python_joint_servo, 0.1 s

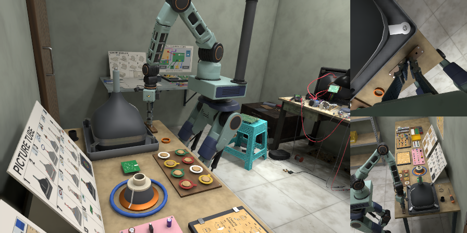R joints -22 47 -30 132 76 22 -43, 366 -32 30, -1 0 -100, -53 -85 0, 8. Torso joints 362. Base. Camera 783 1049 480, -44 -83 -34, -89 45 6
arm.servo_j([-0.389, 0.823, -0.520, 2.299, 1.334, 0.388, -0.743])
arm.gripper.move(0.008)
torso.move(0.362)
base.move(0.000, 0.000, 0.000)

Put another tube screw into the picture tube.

arm.servo_j([-0.402, 0.808, -0.536, 2.306, 1.307, 0.396, -0.727])
arm.gripper.move(0.005)
